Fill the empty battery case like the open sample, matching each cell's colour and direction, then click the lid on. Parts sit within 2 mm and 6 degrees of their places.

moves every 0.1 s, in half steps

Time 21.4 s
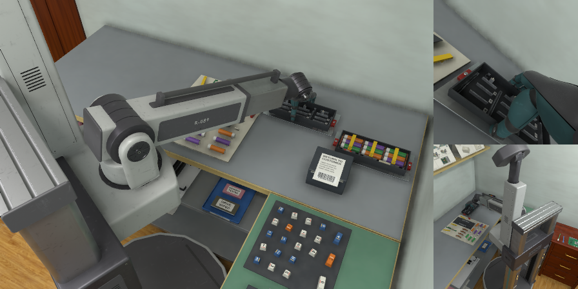C547 R570750527500600501545499589091t514499623i520607617m504604622r487606618l472598600e542694487

R477502449t503551491
R475502450t501546493i501472505m500481501r498490503
R475502450t500543494i501474505m501483501r498491503
R475502447t500541495i501476505r498492502
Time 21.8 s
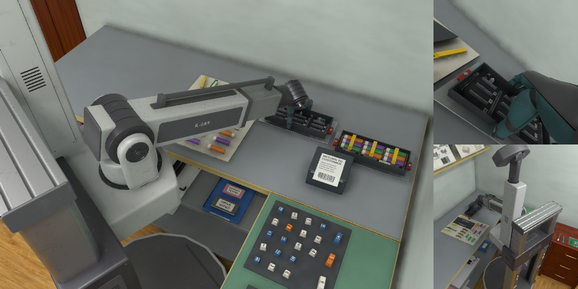C547 R566750518500600501545499589091t514499623i521606617m504604622r487606618l472598600e537694478

R475502447t500540496m501484502
R474502449t502545493i501473505m500481501r499490503
R475502450t503550491i500471505m500480501r499489503
R478502456t504553490i500469505m500479502r499488503
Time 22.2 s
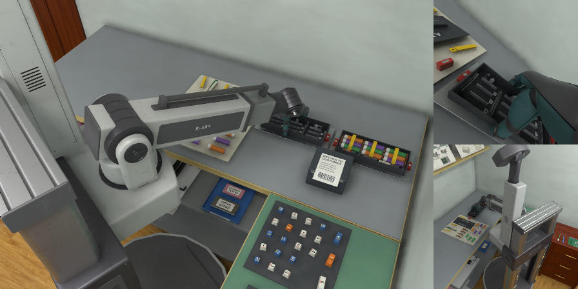C547 R560750508500600501545499589091t512499623i521606617m504605622r487607618l472598600e531693469

R483502463t505553489m501478501
R489502476
R495502487
hold
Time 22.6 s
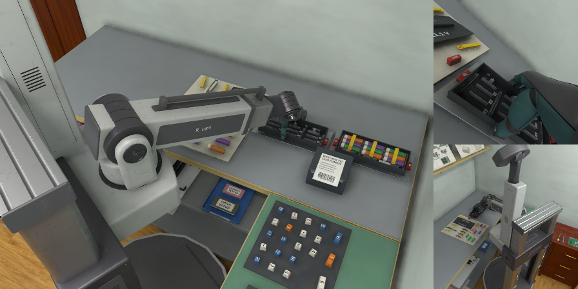C547 R559750504500600501545499589091t512499623i521606618m504604622r487605618l472598600e529693465

hold
Rt503542495i500477504m500485501r499492502
Rt500515501i500493502m500495501r500498501
Rt499500500i500501500m500501500r500501500
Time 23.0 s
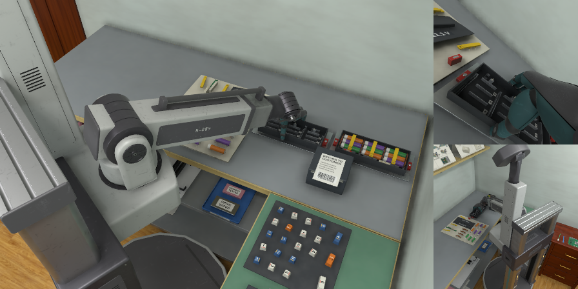C547 R558750504500600501546499589092t512497623i521605618m504603623r487605618l472598600e529693465

Ri500502499m500501500r500501500l500501500
Rt500501500m500501500r500501500
Rt500501500i500501499m500501500r500502500l500502499
Rt500498499i500503498m500504499r500503500l500503499
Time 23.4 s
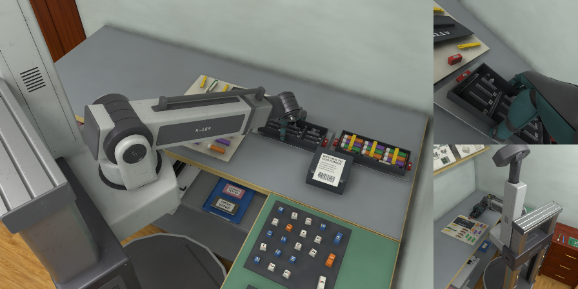C547 R558750504500600501546500589093t512495623i521608616m504606622r487608618l472599600e529693465

Rt499492497i500507496m500509496r500508496l500507496
Rt504484493i500509494m500511493r500510493l500511492
Rt500487495i500506496
Ri500502498m500503497r500503497
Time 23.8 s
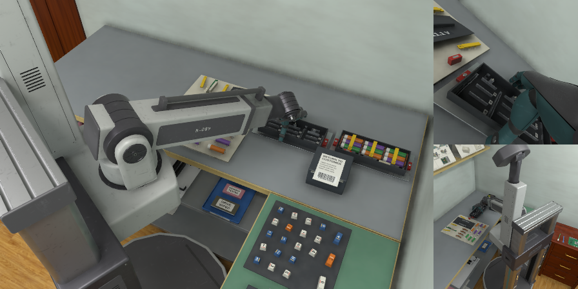C547 R558750504500600500546500589093t513481617i521617611m504617616r487618612l472610592e529693465

Rt501497499i500499501r500499500l500503498
R503498500t502498499
R503490500
R500478500
R500460500
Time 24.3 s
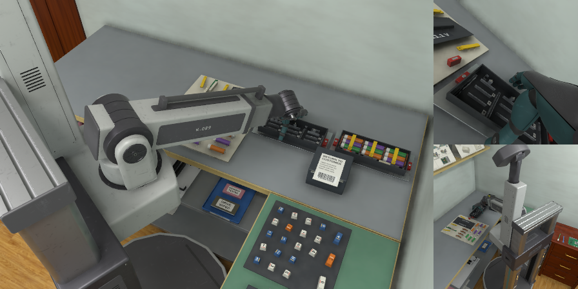C547 R558748504500600500546500589093t515479616i521615612m504617616r487617612l472612591e529691465

R503446500
R503440500
R501440501
R501452501
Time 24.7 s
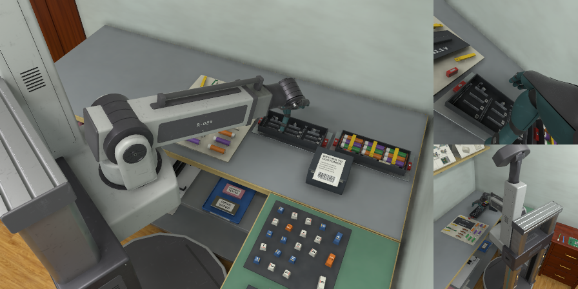C547 R558736504500600500546500589093t515479616i521615612m504617616r487617612l472612590e528681465

R503468500
R501484499
hold
hold
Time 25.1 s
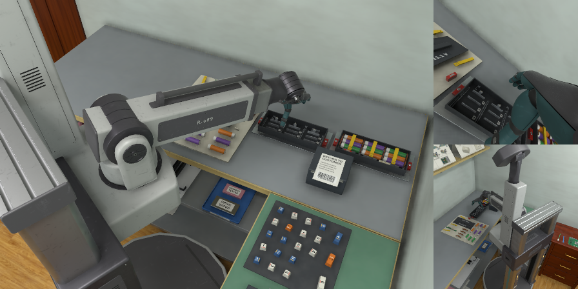C547 R558731504500600500546500589093t515479616i521615612m504617616r487617612l472612590e528677465

hold
hold
hold
R503502500
hold
R503500500
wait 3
Rt500501500i499498501m500494502r500499501
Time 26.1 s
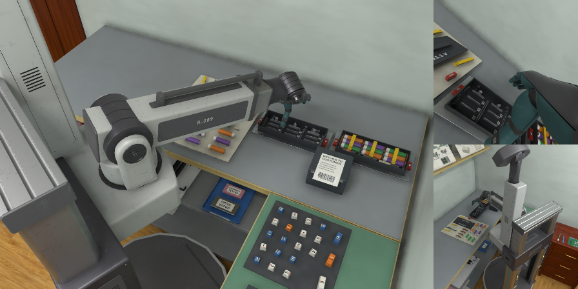C547 R559731504500600500546500589093t515479616i521615612m504616616r487617612l472612590e528678465

Rt500504503i497495504m500470504r500484506l500496504
Rt500508505i496491506m500446496r500451503l501471513
Rt500510505i496490505m502436478r502428481l506438504
Rt502508503m502454472r504436462l509432481
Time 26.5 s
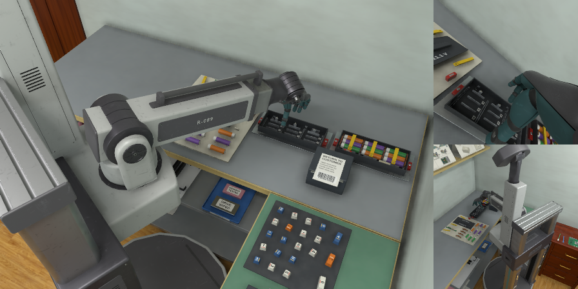C547 R559731504500600500546500589077t515487621i516605618m505552606r488553608l475565602e528678465

Rm502478480r504465465l508453471
Rt500501500r501490485l504481477
Rt499500500m501495493r500498497l502496492
Rr500499497l501499498
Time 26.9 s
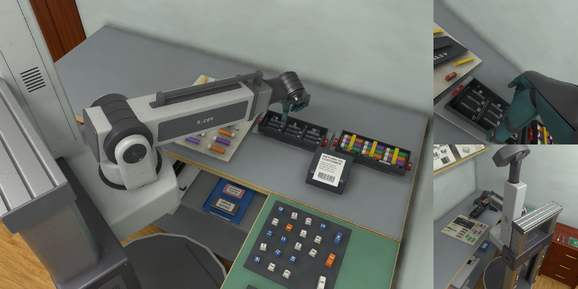C547 R559731504500600500546500589066t515490622i516604618m506538590r491533583l481534575e528678465

Rr501499497l501499498 B494497500
Rr501499497 B482491500
R500498497500500500500r500499497l501499498 B469485500
Rl501500498 B458480500
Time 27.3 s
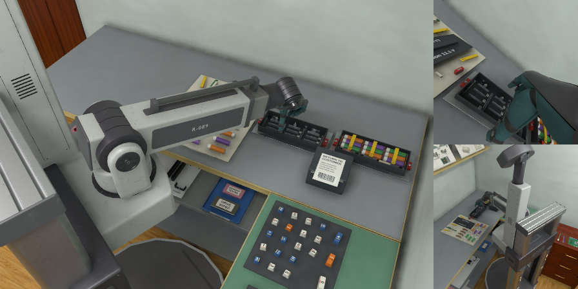C547 R556732498500600500546500589065t515490622i516604618m507536587r491532580l481532573e525678458

B450476499
Rl501500499 B444474499
Rl501500499 B443473500
B445474500
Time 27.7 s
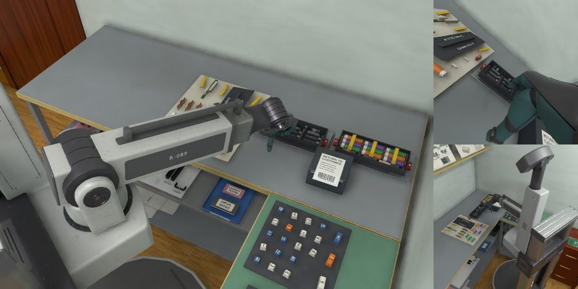C547 R542731472500600500546500589065t515490622i516604618m507536587r491532579l481532571e514678436

B450476499
B459480499
B470485500
B482491500
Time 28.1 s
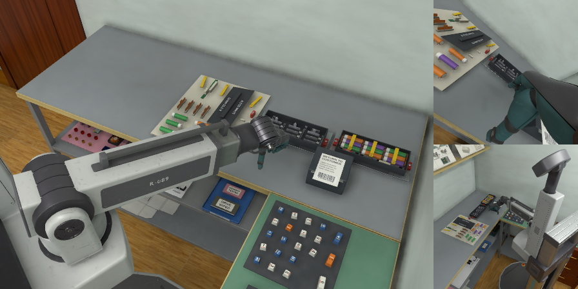C547 R535731457500600500546500589065t515490622i516604618m507536587r491532579l482532571e505678418

hold
hold
hold
hold
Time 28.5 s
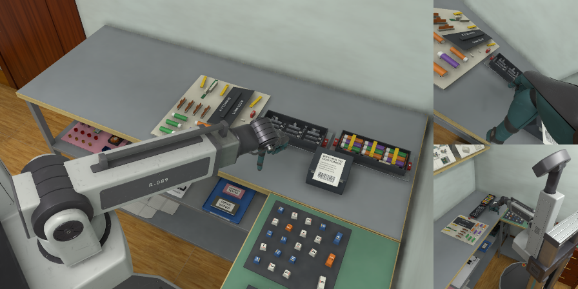C547 R535732456500600500546500589065t515490622i516604618m507536587r491532579l482532571e504678417

hold
hold
hold
R496502513499500499500t500502500i500499500
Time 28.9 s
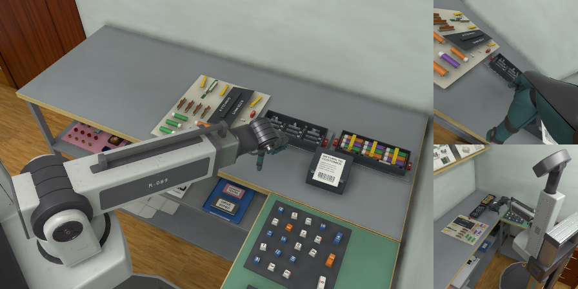C547 R534732456500600500546500589065t515490622i516603619m507536587r491532579l482532571e504678417

R487502526498500496500t500505500i500496501
R474502547497500494500t500508500i500493502
R460504564495500490500t500510500i500491503
R446504583492500488500t500511500
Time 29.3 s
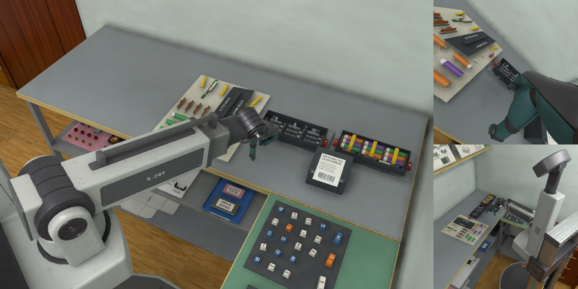C547 R529732464504600498546500589053t515498622i516597621m507536587r491532579l482532571e498678425

R431504591492500485500t500511500i500495501
R418502593492500485500t500511500i499494501
R409504588492500485500t500509500i499491501
R402504581494500483500t500507500
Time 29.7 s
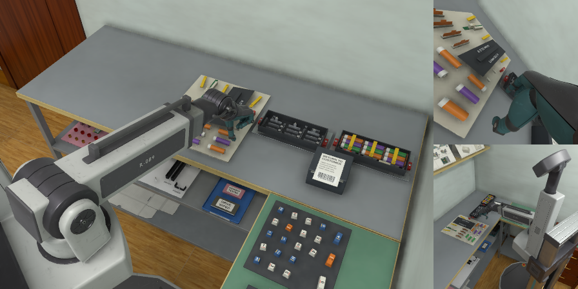C547 R510733486517598491546500589034t515512622i515586622m507536587r491532579l482532571e480678443

R396504573494500483500t500505500i500492501
R388504563491500483500i500491501
R385504552491500483500t500503500
R382504541492500485500t500503500i500499500
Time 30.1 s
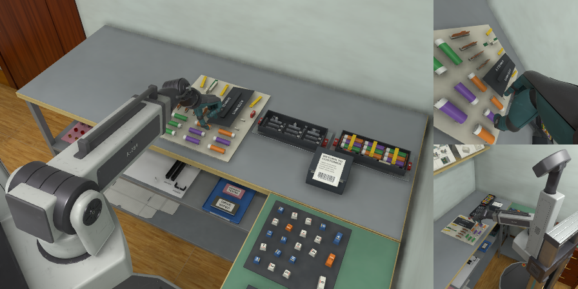C547 R489733497528595485546500589025t515517622i515578623m507536587r491532579l482532571e456680456

R381502532492500485500t500499500
R379504523492500485500t500500499i500503500
R382508514492498485500t500501500
R398514505492498488500
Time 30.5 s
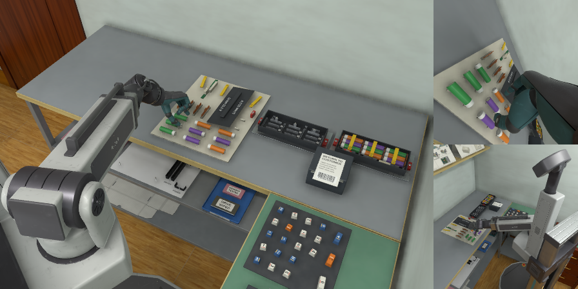C547 R461734503541589480546499589025t515518622i515580623m507536587r491532579l482532571e431682462

R418520498494500492500
R443520497497500494500
R464516497497500497500
R486508498t500503499i500501500m500500499r500500499
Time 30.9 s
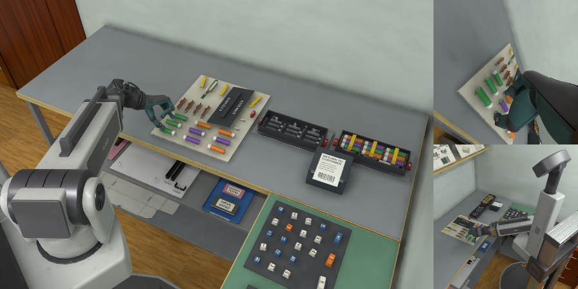C547 R450738502545587478546499589024t515519622i515580623m507536587r491532579l482532571e418686463

R499502499t500507498i500497500m500499497r500499497l501500498
Rt500499500i500502500m499500500r500500499l501500500
R503500500500500500500t500497501i500500499m500500501
hold
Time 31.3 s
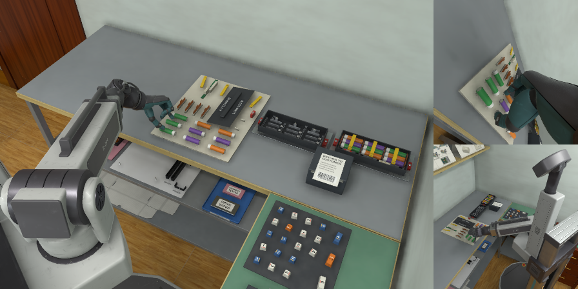C547 R450738502544587477546500589023t515520622i515580623m506536587r491531578l482532570e417687463

Ri500497500
Rt500502499i500496500
Rt500500499
Rt500499500
R501498499
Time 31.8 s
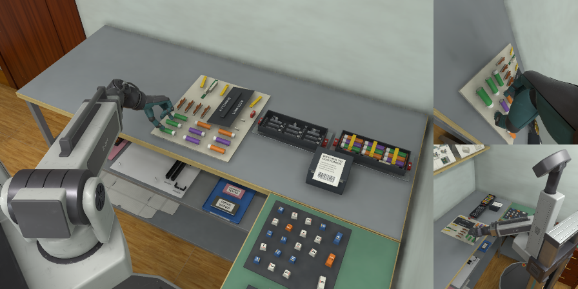C547 R450738502545587477546500589021t515520621i515576623m507536587r491532578l482532570e417687463

hold
hold
hold
R503510503t500503500i500498500
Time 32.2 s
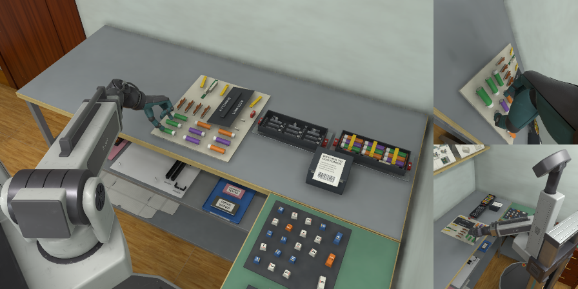C547 R450738502545587477546500589022t515519622i515575623m507536587r491532578l482532570e417687463

R500520506t500505500i500497500
R499532510501500501500
R498538511t500504500i500498500
R499536510t500504500i500498500
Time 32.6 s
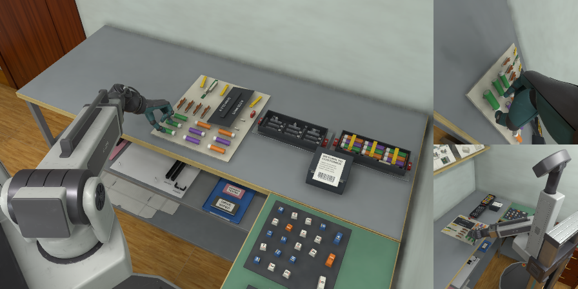C547 R449744504544587478546499589016t515523622i516573623m507536587r491532578l482532570e417692465

R499532507t500504500i500498500
R500528503t500504500
R501520501t500504500
R503510500t500504500i500499500
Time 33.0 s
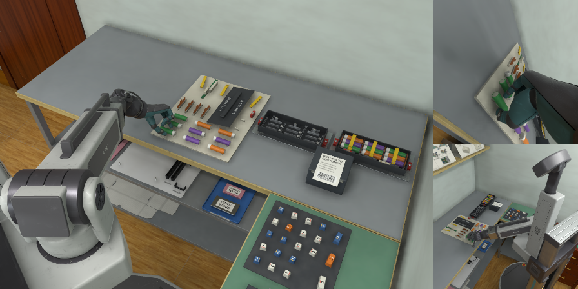C547 R448750505544587478546499589010t515529622i516571623m507536587r491532578l482532570e417697466

R503504500t500504500
Rt500504500
Rt499504500i499499500
Rt499504500
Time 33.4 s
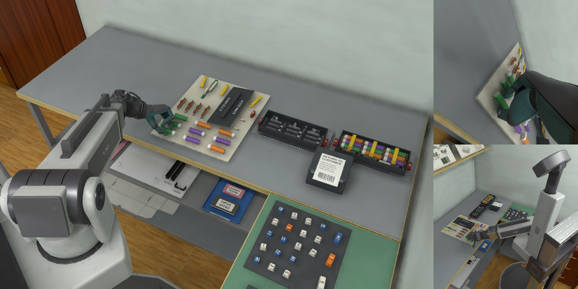C547 R448751505544587478546499589005t515532622i515570623m507536587r491532578l482532570e417697466

Rt500499500i500498500
Ri500498500
Ri500497500
hold
Ri500497500
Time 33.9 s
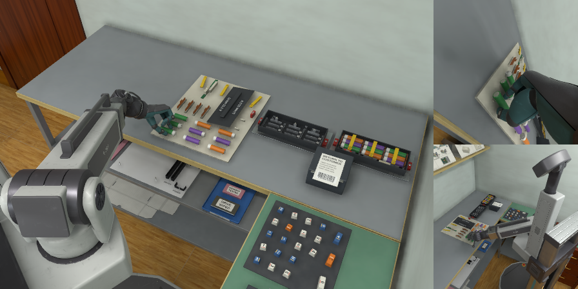C547 R449751505544587478546499589005t515531622i515567623m507536587r491532578l482532570e417697466

Ri501496500
Ri501495499
Ri501495499
Ri500498500
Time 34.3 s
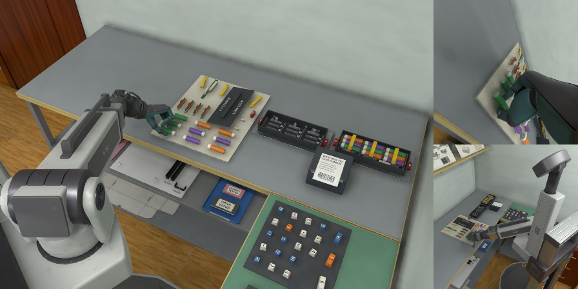C547 R449751505544587478546499589003t515531622i516562622m507536587r491532578l482532570e417697466

Rt500505498i499501500m500500499
Rt501510496i501496499m500499496r500499497l501500498
Rt501514495i501490498m500498496r500499496l502499496
Rt501512496i501489497m500498496r500499496
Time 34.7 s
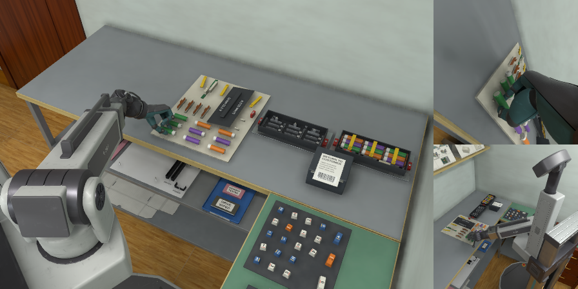C547 R449751505544587478546499589000t515534621i516563622m507535584r491531576l482532568e417697466

R503496500t501510497m500498496r500499496l502499496
R503490500t502512497i502487497m500498496r500499496l501499496
R503478500m500499496r500499496l501499496
R504464501m500499496r500499496l501500496
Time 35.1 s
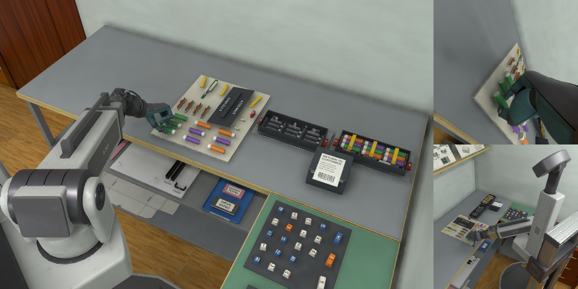C547 R449749505544587478546499589000t515534621i516562622m507533580r492530573l483530563e417695466

R520448510494500503500t502513495i502489497m500499496r500499496
R544436523489500506500t502515495m500499496r500499496l501500498
R575444533483500509500t501514495m500499496r500499496l500500498
R601460541476500511500
